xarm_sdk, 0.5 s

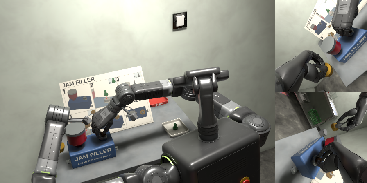R 491 229 118, 35 4 -93, -11 99 0, 7, tips 16 38 123, 21 65 125, 4 56 126, -12 54 122, -27 57 109. L 446 427 198, 9 28 -96, -96 29 0, 17, tips 15 -32 124, 24 -64 125, 6 -64 125, -10 -43 56, -22 -42 51. Base. Camera -510 521 955, 77 -37 -53, -47 -88 -7
right.set_servo_cartesian([491.3, 229.3, 117.5, -180.0, 20.9, -173.4])
right.set_gripper_position(63)
right.move_thumb(16.3, 38.3, 123.3)
right.move_index(21.3, 64.8, 125.1)
right.move_middle(3.7, 56.1, 125.8)
right.move_ring(-12.5, 54.3, 121.9)
right.move_little(-27.4, 56.5, 109.4)
left.set_servo_cartesian([445.6, 427.1, 197.5, -179.8, 16.9, -106.5])
left.set_gripper_position(152)
left.move_thumb(14.6, -31.5, 124.2)
left.move_index(24.3, -63.6, 125.2)
left.move_middle(6.5, -63.7, 125.1)
left.move_ring(-10.4, -42.6, 56.1)
left.move_little(-21.8, -41.5, 51.4)
base.move(0.0, 0.0, 0.0)

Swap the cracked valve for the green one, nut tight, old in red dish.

right.set_servo_cartesian([491.0, 229.3, 150.6, -180.0, 20.9, -173.5])
right.set_gripper_position(0)
right.move_thumb(15.2, 41.8, 122.0)
right.move_index(21.0, 59.9, 124.5)
right.move_middle(4.8, 49.5, 122.7)
right.move_ring(-12.5, 53.7, 121.8)
right.move_little(-27.4, 56.7, 109.4)
left.set_servo_cartesian([445.7, 427.1, 198.2, -179.8, 16.9, -106.5])
left.set_gripper_position(20)
left.move_thumb(16.2, -49.5, 118.2)
left.move_index(22.4, -53.1, 121.6)
left.move_middle(6.1, -55.4, 121.8)
left.move_ring(-10.7, -42.8, 55.8)
left.move_little(-21.1, -40.6, 52.1)
base.move(0.1, 0.1, 0.0)
